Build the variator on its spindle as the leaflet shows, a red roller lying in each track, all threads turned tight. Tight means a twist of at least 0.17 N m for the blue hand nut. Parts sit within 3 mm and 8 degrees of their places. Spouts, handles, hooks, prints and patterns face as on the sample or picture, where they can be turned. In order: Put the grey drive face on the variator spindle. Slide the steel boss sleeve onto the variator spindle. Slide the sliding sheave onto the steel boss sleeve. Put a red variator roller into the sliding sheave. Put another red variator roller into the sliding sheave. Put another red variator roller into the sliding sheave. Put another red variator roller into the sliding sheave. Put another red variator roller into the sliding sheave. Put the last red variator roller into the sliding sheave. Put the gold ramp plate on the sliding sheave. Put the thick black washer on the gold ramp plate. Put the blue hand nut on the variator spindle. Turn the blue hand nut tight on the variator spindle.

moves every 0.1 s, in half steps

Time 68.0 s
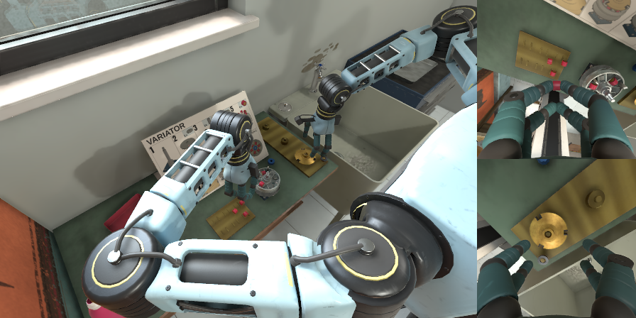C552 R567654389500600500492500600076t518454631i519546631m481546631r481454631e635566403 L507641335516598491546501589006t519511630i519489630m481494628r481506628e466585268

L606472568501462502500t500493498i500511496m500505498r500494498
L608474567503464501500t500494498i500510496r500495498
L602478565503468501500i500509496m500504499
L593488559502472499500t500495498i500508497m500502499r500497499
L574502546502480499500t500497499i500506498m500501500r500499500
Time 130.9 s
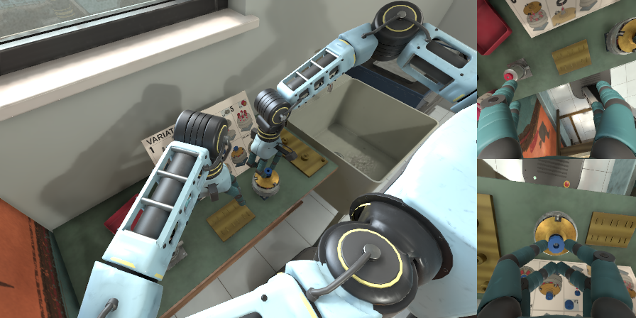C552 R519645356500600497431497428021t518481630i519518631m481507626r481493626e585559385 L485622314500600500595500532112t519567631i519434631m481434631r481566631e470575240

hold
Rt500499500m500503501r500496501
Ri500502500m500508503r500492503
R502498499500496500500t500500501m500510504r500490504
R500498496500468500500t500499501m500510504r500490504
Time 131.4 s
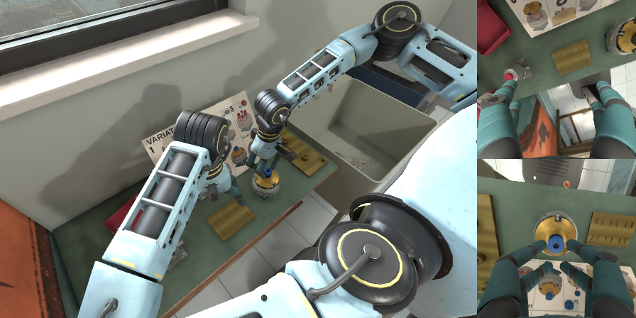C552 R519645356499600497431497428027t518478630i519522631m481513628r481487628e585559385 L485622314500600500595500532112t519567631i519434631m481434631r481566631e470575240

R497498493501436502500m500508502
R496498486503400501500m500505501r500495501
R496500482503376501500
R498500477502360499500
R503500477502354499500
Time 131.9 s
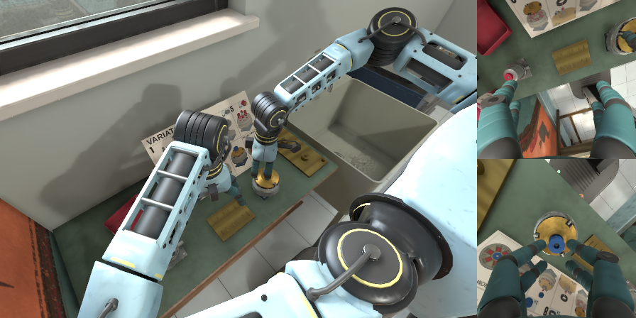C552 R518645354501600498492498400029t518477631i519523631m481522631r481477631e583562384 L485622314500600500595500532112t519567631i519434631m481434631r481566631e470575240

R507500477500352500500
R512498479501352502500
R516498482501352502500
R519498485501354502500
R523500487500354500500
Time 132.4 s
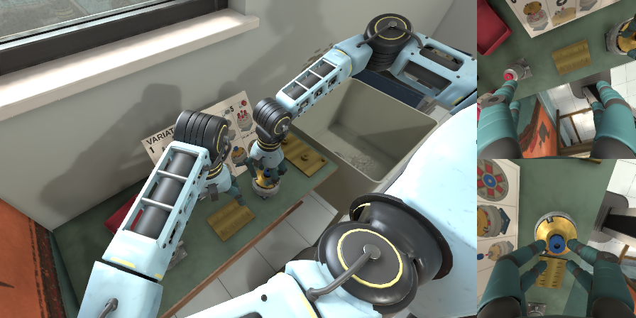C552 R520645349502600500584499445029t518477631i519523631m481522631r481477631e583565385 L485622314500600500595500532112t519567631i519434631m481434631r481566631e470575240

R525500493500354500500
R525500497500352500500e515500513
R525500502500352500500
R524498509500352500500
R523498512500352500500
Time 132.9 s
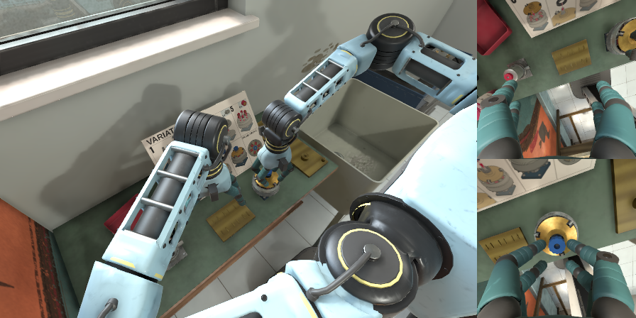C552 R525645349500600502588499547029t518477631i519523631m481522631r481477631e586565387 L485622314500600500595500532112t519567631i519434631m481434631r481566631e470575240

R518498516500352500500
R515500519500352500500
R510500522500352500500
R506500523500352500500
R500498524499354498500
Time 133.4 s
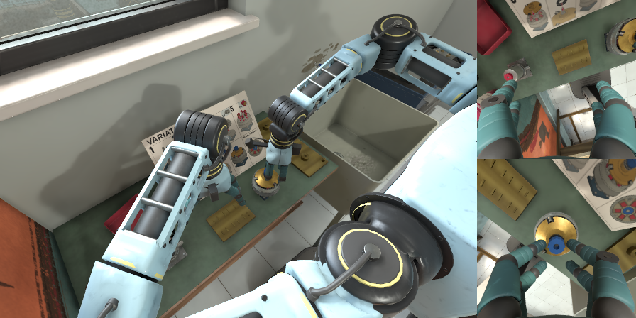C552 R527645353499600501501499600029t518477631i519523631m481522631r481477631e590567391 L485622314500600500595500532112t519567631i519434631m481434631r481566631e470575240

R497498521499354498500e507506506
R491498519499352498500e497506499
R488500517500352500500
R484500514500352500500
R483498510502354499500
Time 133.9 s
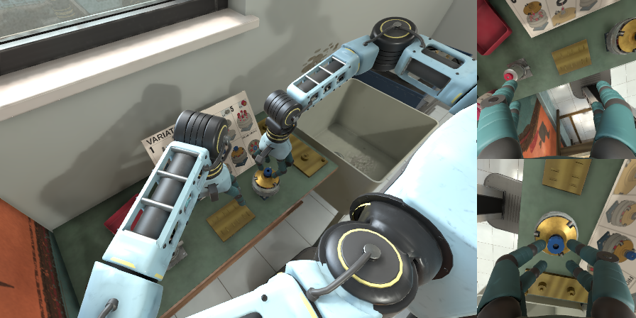C552 R525645357499600500413500550029t518477631i519523631m481522631r481477631e591569392 L485622314500600500595500532112t519567631i519434631m481434631r481566631e470575240

R483498506502368499500
R485500500500388500500t500505500i500495500m500496500r500504500
R490500498500424500500
R496500500501456502500t500505500i500495500r500504500
R500498500501480502500t500499500i500495500m500496500r500504500
